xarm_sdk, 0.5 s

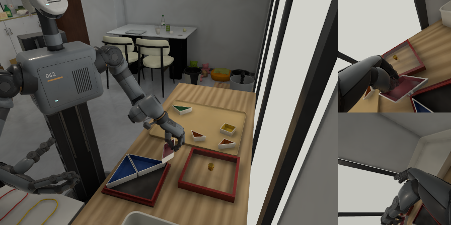R 551 -195 373, 4 98 17, 92 3 -39, 96, tips 17 -13 122, 29 106 123, 6 107 125, -18 107 121. L 511 232 127, -3 -5 -100, -76 -65 6, 0, tips 17 -41 123, 24 -54 124, 6 -54 124, -13 -42 57. Base. Camera 1044 -255 766, -64 56 -54, 67 74 -2
right.set_servo_cartesian([551.4, -194.8, 372.9, -65.8, -65.0, -24.8])
right.set_gripper_position(850)
right.move_thumb(16.8, -12.7, 121.9)
right.move_index(29.1, 106.0, 123.5)
right.move_middle(5.6, 107.0, 124.6)
right.move_ring(-18.0, 106.8, 121.1)
left.set_servo_cartesian([510.9, 232.1, 127.1, 176.8, -0.8, -49.1])
left.set_gripper_position(0)
left.move_thumb(16.6, -41.2, 122.9)
left.move_index(24.2, -54.4, 124.4)
left.move_middle(5.6, -53.5, 123.9)
left.move_ring(-13.5, -42.0, 57.2)
base.move(0.0, 0.0, 0.0)

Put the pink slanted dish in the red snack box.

right.set_servo_cartesian([551.4, -194.9, 372.8, -65.7, -65.0, -24.8])
left.set_servo_cartesian([520.2, 143.2, 90.7, 176.4, -1.0, -62.1])
left.move_thumb(22.7, -77.4, 101.8)
left.move_index(22.1, -34.1, 114.3)
left.move_middle(5.6, -36.3, 113.3)
left.move_ring(-13.2, -41.3, 57.6)
